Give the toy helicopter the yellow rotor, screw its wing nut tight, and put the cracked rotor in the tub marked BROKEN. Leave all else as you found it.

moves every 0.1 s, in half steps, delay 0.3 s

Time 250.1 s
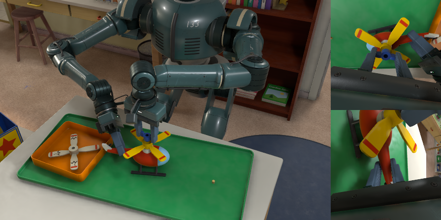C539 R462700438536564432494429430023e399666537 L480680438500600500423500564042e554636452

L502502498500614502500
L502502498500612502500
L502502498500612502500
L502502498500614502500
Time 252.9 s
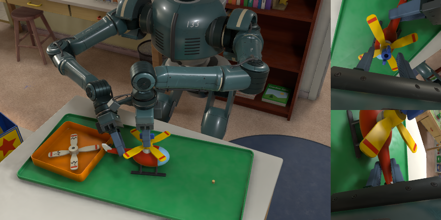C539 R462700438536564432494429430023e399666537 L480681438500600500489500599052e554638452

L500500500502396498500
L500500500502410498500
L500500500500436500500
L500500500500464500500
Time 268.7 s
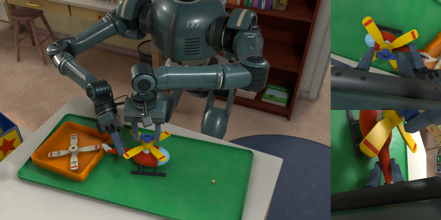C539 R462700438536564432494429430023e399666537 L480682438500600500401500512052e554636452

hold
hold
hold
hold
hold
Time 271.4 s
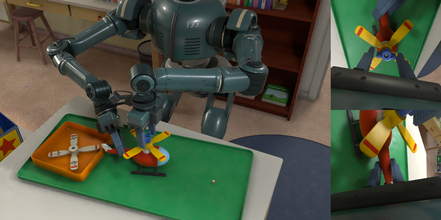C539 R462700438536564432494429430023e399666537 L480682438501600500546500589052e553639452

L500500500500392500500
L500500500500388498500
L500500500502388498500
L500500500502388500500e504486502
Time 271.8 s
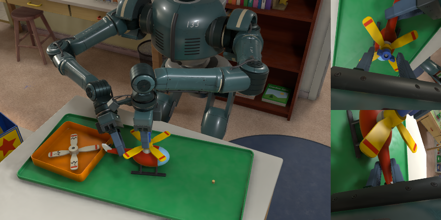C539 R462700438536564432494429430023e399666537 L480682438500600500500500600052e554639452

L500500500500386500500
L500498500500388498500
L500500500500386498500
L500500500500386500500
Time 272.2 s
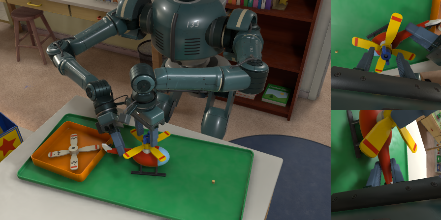C539 R462700438536564432494429430023e399666537 L480682438500600501427500568052e554637452

L500500500502386500500
L500500500502388500500
L500500500500392498500
L500500500500400498500
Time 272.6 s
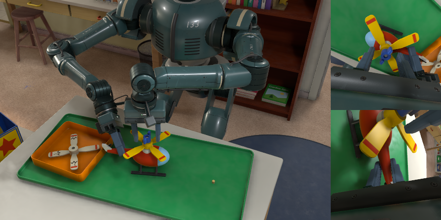C539 R462700438536564432494429430023e399666537 L480682438500600500400500492052e554636452

L500500500502422500500
L500500500502450500500
L500500500500474500500
hold
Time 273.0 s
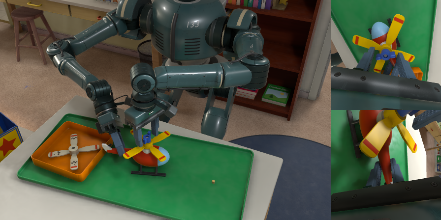C539 R462700438536564432494429430023e399666537 L480682438500600500435500424052e554634453

hold
hold
L500500500500500500484
hold
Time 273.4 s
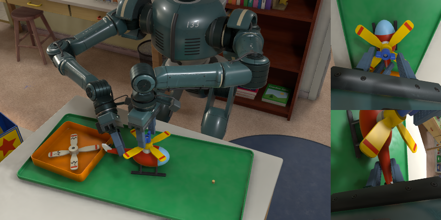C539 R462700438536564432494429430023e399666537 L480682438500600500456500410052e554634453

hold
hold
hold
hold
L500500500500514500500
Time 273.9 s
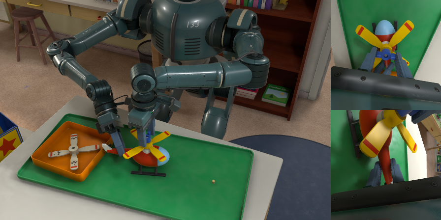C539 R462700438536564432494429430023e399666537 L480682438500600500456500410042e554634453

L500500500500538500500
L500500500500566500500
L500500500498592502500
L500500500498606502500
L500500502498612502500
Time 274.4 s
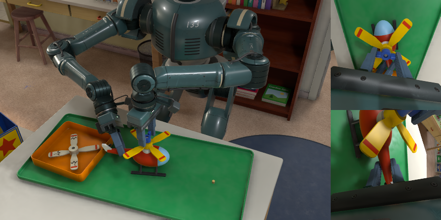C539 R462700438536564432494429430023e399666537 L480682438500600500445500417041e554634453

L500500502498606502500
L500500502500594502500
L500500502500578502500
L500500502500564502500
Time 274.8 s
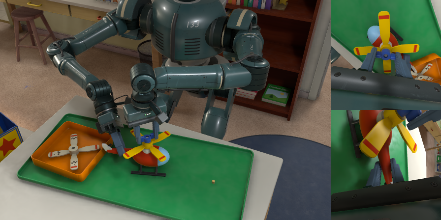C539 R462700438536564432494429430023e399666537 L480682438500600500403500475041e554636452

L500500502500548502500
L500500502500530502500
R500502498 L500500502500492498500
R500502496
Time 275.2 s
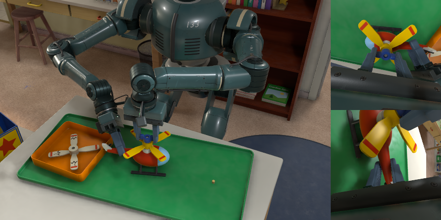C539 R462700438536564432494429430023e399666537 L480682438500600500405501532041e554637452

R500500496500500502500
R500500500
hold
L500500502502502500500
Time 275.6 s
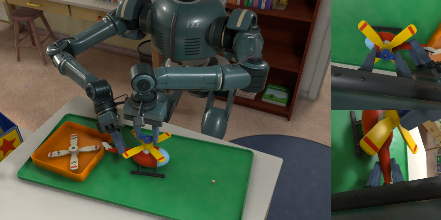C539 R462700439536564432494429430023e399666537 L480682437501600499406501534041e554637452

L500500502502504500500
L500500502502506500500
hold
hold
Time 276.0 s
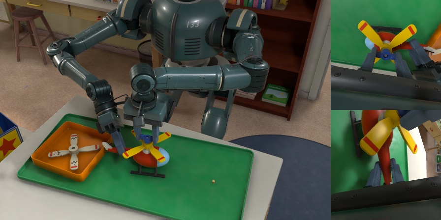C539 R462700439536564432494429430023e399666537 L480682437501600499406501534041e554637452

L500500502500506500500
L500500502500510500500
hold
hold
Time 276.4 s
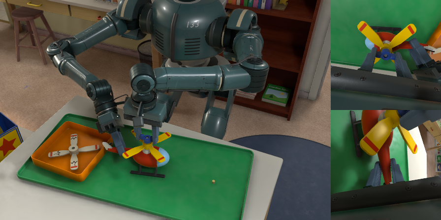C539 R462700439536564432493429430023e399666537 L480682437501600499407501537041e554637452

R500500500500500500500
hold
hold
L502500502
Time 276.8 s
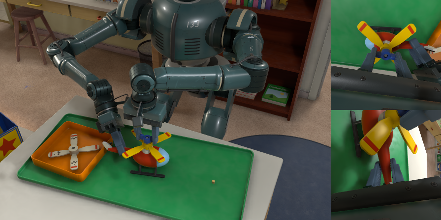C539 R462700439535564432493429430023e399666537 L480682437501600500407501538041e554637452

R500500498500498500525 L502500502500506500520
hold
hold
hold
hold
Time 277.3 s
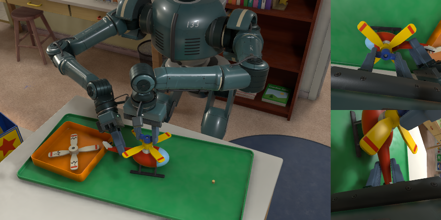C539 R462700439535564432493429430027e398666537 L480682438500600500408501539043e554637452

hold
L500498500
R494488512 L500480500
R485472526500498502500 L500458500
R475456541 L514440502
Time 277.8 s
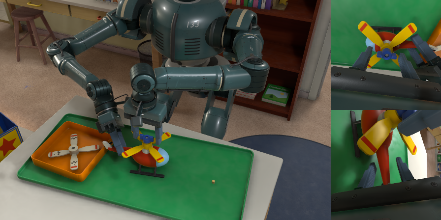C539 R462700439536564432493429430048e399666537 L481682438501600500409501541061e554637452

R467444549 L536430503
R461436549500500500500 L564440504e558468502
R457430543 L582456506e580466506
R463440533 L578474506e576478506
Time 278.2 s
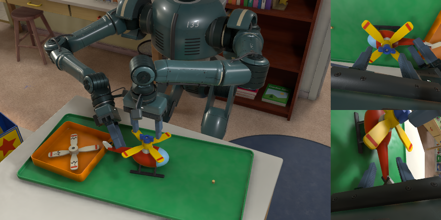C539 R459694444536564432494429430048e395663542 L482674438501600500409501541061e554634453

R473456523 L556484506e554492504
R484476512 L530492503
hold
L502500500
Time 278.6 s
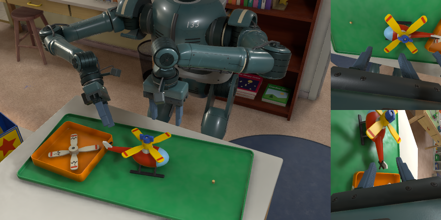C539 R451681453536564432494429430048e390656552 L497664439500600499409501540061e568627454

hold
L500500500
hold
hold
hold
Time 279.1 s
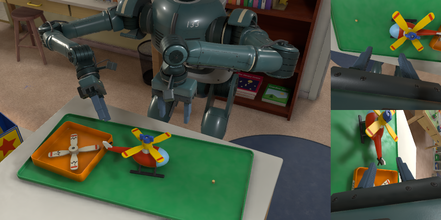C539 R449678455536564432494429430048e389655554 L501663439501600500409501540061e572627454

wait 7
R498500500
hold
hold
hold
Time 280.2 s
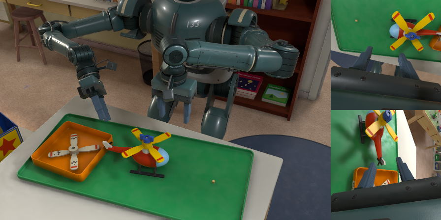C539 R449678455536564432494429430048e389655554 L501663439501600500409501540061e572627454

done
